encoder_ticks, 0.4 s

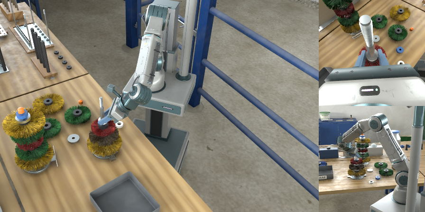R joints -25 24 -16 102 -44 64 -66, 563 -49 991, 10 -70 -71, -99 -16 1, 36. Torso joints 441. Base. Camera 1478 436 1944, -73 -20 -65, -30 95 5
1765,2323,1868,3213,1552,2779,1301,36,441,0,0,2048

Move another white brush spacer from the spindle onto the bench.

1771,2260,1877,3117,1572,2897,1193,26,441,0,0,2048
